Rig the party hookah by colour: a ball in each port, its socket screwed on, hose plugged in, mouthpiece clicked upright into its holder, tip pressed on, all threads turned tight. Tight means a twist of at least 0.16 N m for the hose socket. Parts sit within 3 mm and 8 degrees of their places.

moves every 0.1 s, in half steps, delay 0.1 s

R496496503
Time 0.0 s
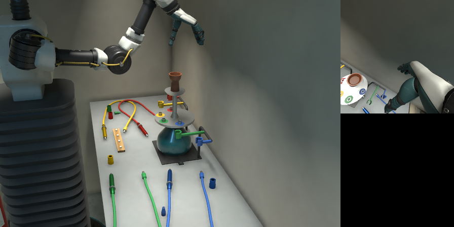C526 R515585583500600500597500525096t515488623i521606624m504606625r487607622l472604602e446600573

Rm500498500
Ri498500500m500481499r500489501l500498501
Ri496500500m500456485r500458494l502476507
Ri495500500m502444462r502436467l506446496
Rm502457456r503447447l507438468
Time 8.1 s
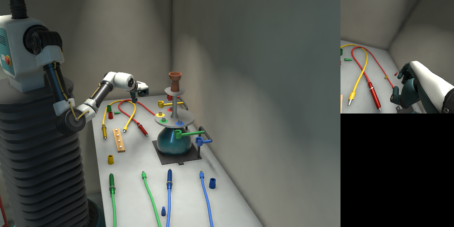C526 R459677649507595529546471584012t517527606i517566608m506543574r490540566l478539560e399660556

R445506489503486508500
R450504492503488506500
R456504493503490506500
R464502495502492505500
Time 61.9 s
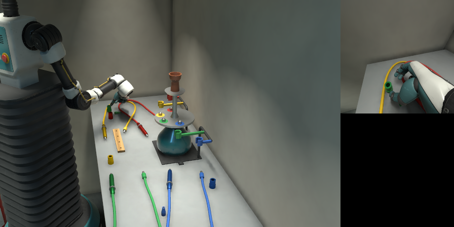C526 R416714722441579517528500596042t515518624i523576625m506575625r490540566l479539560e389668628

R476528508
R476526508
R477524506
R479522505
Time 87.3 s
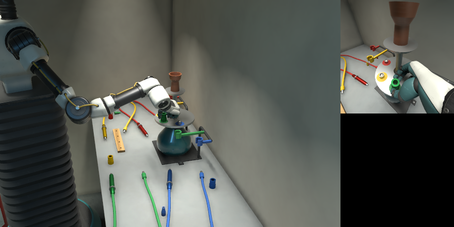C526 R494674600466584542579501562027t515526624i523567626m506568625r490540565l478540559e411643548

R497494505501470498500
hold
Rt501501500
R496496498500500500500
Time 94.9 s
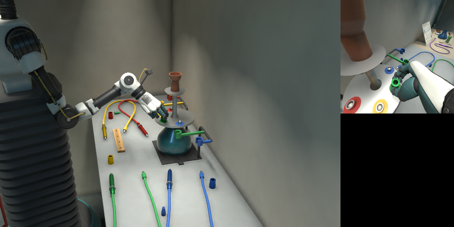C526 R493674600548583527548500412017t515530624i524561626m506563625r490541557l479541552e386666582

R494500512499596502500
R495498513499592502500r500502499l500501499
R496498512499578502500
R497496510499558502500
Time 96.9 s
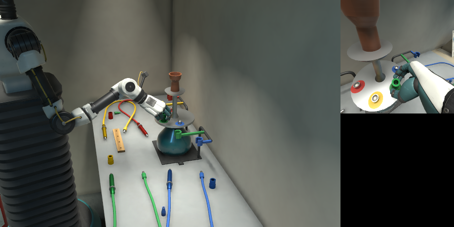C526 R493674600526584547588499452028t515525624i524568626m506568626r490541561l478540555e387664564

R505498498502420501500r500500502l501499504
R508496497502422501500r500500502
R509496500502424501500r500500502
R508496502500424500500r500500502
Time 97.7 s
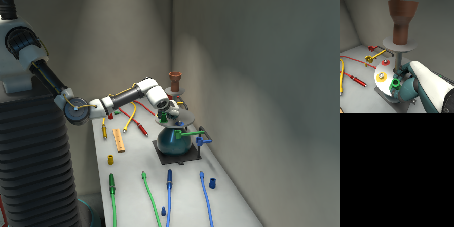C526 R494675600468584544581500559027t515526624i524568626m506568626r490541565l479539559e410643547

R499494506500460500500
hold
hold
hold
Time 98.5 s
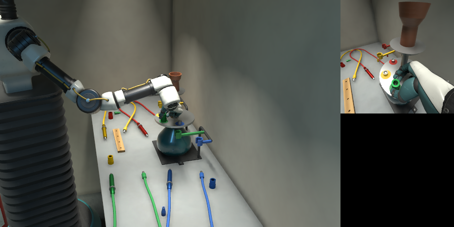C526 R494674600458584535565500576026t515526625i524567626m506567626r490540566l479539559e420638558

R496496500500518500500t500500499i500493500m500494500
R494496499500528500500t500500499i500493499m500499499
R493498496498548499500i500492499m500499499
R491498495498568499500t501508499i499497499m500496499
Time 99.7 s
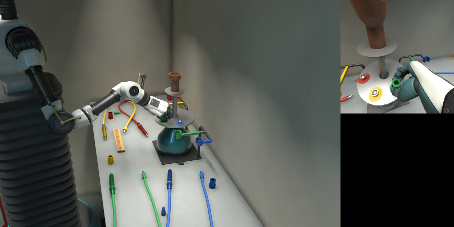C526 R493674600522584550592500460017t514530624i524559626m506563626r490540561l479539555e390660552

R488500505499590502500r500501497l500501498
R487500507499594502500
R489500508499598502500
R490500511499598502500r499501499l500501499
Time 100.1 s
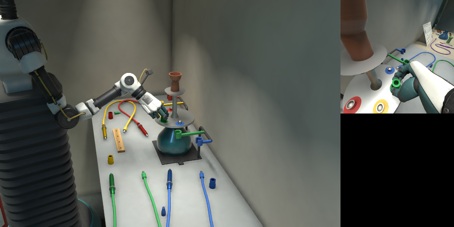C526 R493674600548583527549500413017t515530624i524559626m506563625r490541558l479540553e387666581

R491500513499598502500
R491498513499592502500
R494498512499578502500t502520494r500501499l500501499
R493498510501558503500
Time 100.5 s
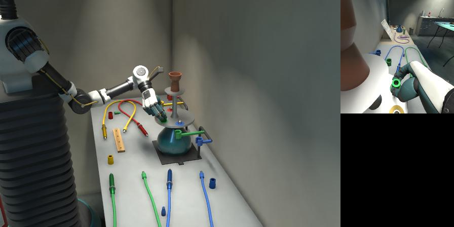C526 R493674600555583491484500401017t515529624i524559626m506563625r490541557l478541552e397658603

R494496508501530503500
hold
R493496505502502501500
hold
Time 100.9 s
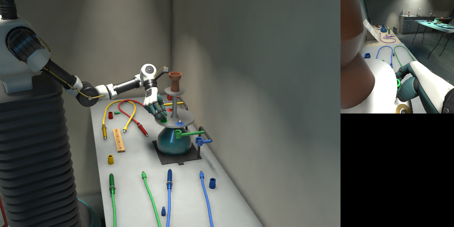C526 R493674600551584481465500406017t515529624i524559626m506563625r490542556l478542551e404651608

hold
R493498505499496502500t501512497i499493498m500493498
R493498505499490502500t500502500i500499500m500499500
R493498505502478501500t500498500i500502500m500502500
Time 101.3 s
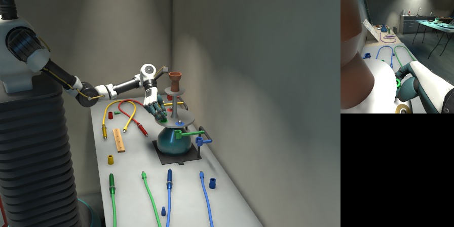C526 R493674600552583481466500406017t515529624i524560626m506563625r490542556l478542551e404651608

R495498502502464501500t499496500i499503500m500504500
R495498497499436502500t499495499i499503499m500504499
R497500492499410502500t500497500m500503500
R498498490500396500500t500499500i500501499m500502500
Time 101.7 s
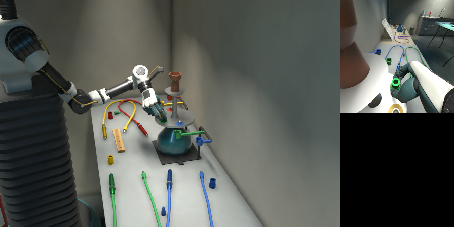C526 R492675601554584501501500400026t515525624i524565626m506567625r490542556l478542551e396658603

R503496490501394498500t500501500
R504494493501398498500
R505494496500404500500i500503500r500499502l500499501
R504494497500412500500m500499500r500497503l501497503
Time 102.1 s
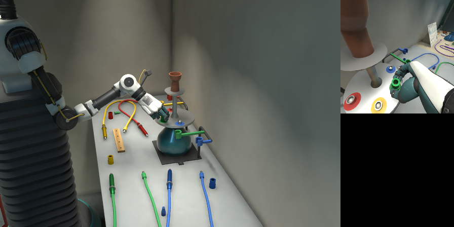C526 R493675600540584538569500427027t515525624i524565625m506568625r490542556l478542551e386666578

R505494498500416500500r500499506l501498505
R505496498500418500500l500499503
R507496499500420500500r500500503l500500502
R507498499502424501500r500500502l500500502
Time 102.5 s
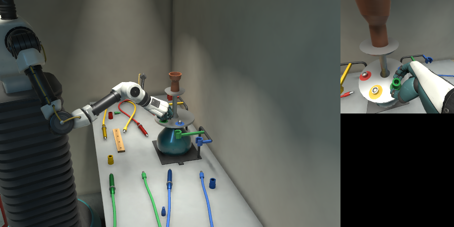C526 R493675600511584553598500481028t515525624i524568625m506568625r490541562l478539555e391659550

R509496500501426503500r500500502
R509496500501424503500r500500502
R509494500500422500500r500500502l501500502
R508494502500424500500r500500502
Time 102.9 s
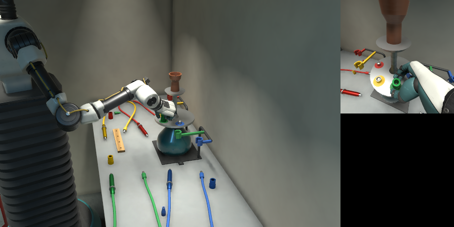C526 R493675600480584551594501535028t515525624i524568625m506568625r490540564l478539557e402647542

R506494505500428500500
R503494508503438499500l500500501
R499494506501462498500
hold
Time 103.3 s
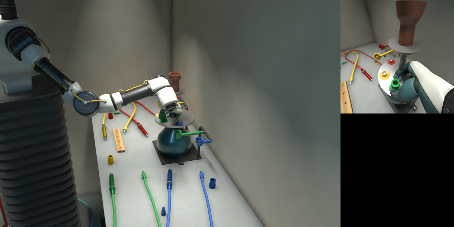C526 R494675601459583537567500574028t515525624i524568625m506568625r490540566l479539559e418639555

hold
R496496500500500500500t500502500
Rt500501500
hold
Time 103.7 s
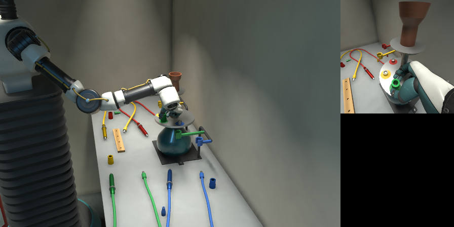C526 R494675600458584536565500576027t515526624i524568625m506568625r490540566l479539559e420638557

R497496501t500504500i500495500m500495500
R496496500500504500500t500499500
R496496500500510500500i500495500m500495500
R496496500500520500500t500499500i500495500m500495500
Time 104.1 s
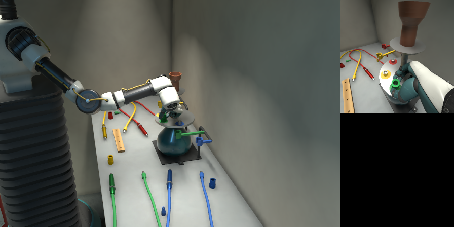C526 R494675601459584536566500575023t515526624i524564625m506564625r490540566l479539559e419638557

R495496497498530499500i500495500m500495500
R494498495498552499500i500495500m500500499
R491498495500570500500t500502500i500498500m500498499
R487498495500578500500t501512497i499495498m499493497r500500499l500500499
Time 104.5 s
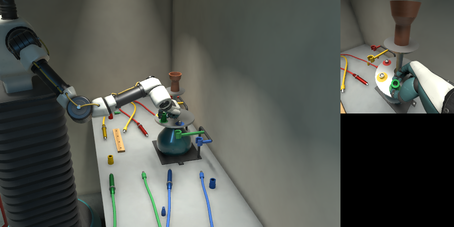C526 R494675600471584546585501553022t515524624i524560626m507562626r490540566l479539559e412642549

R488498498500578500500t502521494i498491496m499488495r500500497l501500497
R488498501500576500500t503525492i497487495m499485494
R487498503500576500500m499484493r500500497
R487498503500576500500t503522493m499485494r500500497l501501498
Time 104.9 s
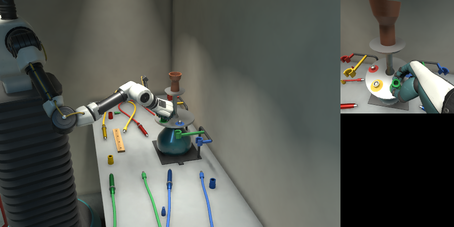C526 R493674600500584554600500500017t514529624i524560625m506562626r490540563l479539557e397650541

R489498503500580500500i498487495l501501498
R488500505500584500500r500500497l500500498
R488500505500586500500r500500497l500500498
R489500508501590503500
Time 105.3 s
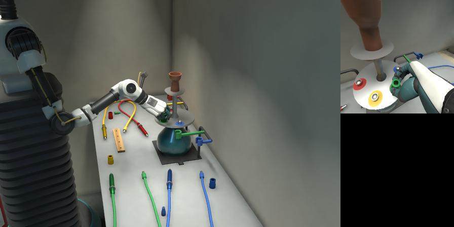C526 R493674600531584546584499446017t514529624i524559626m506562626r490540560l479540554e388663560

R489500508501596503500r500501497l500501498
R490500511501596503500
R491500513499596502500
R493500514501596503500
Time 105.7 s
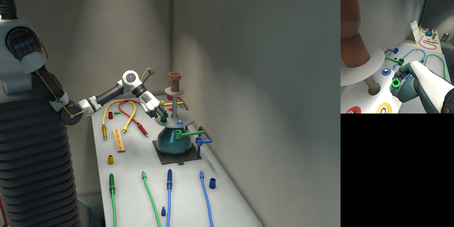C526 R493674600552584517531500405017t514529624i524559625m506562626r490541557l479540552e388665589

R494498515501592503500r499501499l500501499
R495498513500578500500
R496498512500556500500
R495498509502528501500r500502499
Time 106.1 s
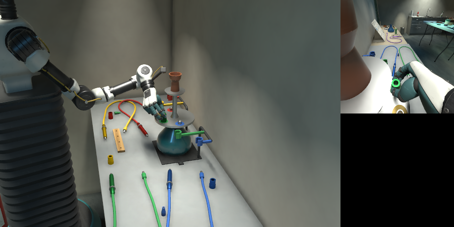C526 R493674600553583484472499404017t514529624i524559625m506562626r490542556l478541551e400655605

hold
hold
R495498506502496501500t503518494i498490496m500488495
R495498506502490501500t501507498i499496498m500495498
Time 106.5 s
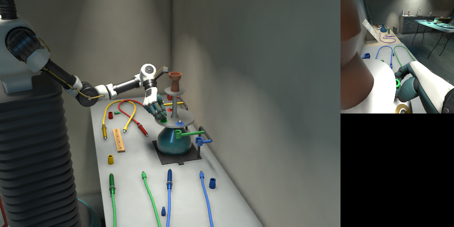C526 R493674600551584481465500406017t515529624i524559625m506562626r490543556l478542551e404651608

R495498504502478501500t500499500i500501500m500501500r500499500
R496498503500464500500t499497500i500503500m499503500
R496498498500440500500t499495500i500504500m499505500
R498498495500418500500m500504500
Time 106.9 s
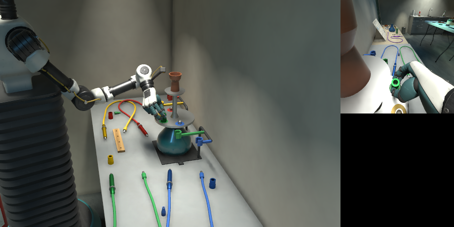C526 R492674601554584491484500401022t515527624i525564626m506564625r490542556l478542551e400655605

R499500493500408500500t500499500
R500498491500406500500
R502496492500408500500t500501500
R503494495500408500500i500501500m500501500
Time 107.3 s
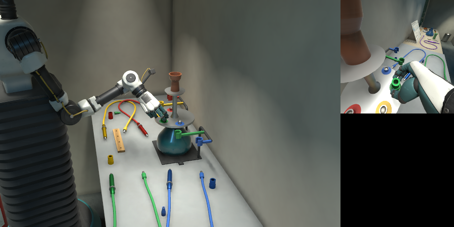C526 R493675600547584526548500412027t515525624i525565626m506568625r490542556l478542551e388665589

R504494497501410498500i499503500r500499502l501498503
R504496497501414498500r500498506l500498505
R504496497500424500500r500499505l500499504
R505496498500436500500m500499500r500499503l500499502
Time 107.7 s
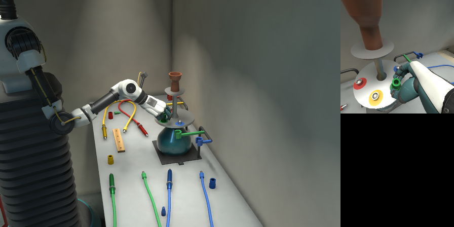C526 R493675600523584549591500458028t515525624i524568626m506569625r490541560l478540554e388663560

R504496500502458501500r500500502l501500502
Rr500500502
Rr500500502
Rr500500502l500500502
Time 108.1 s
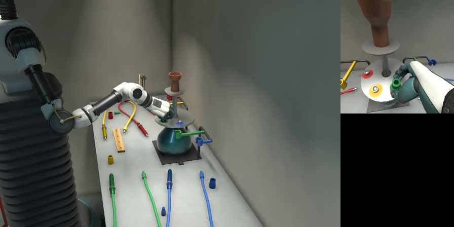C526 R493674600510584554598500482028t515525624i524568626m506568625r490541563l479539557e392656547

Rr500500502
Rr500500502l500500502
Rr500500502
R500498500
hold
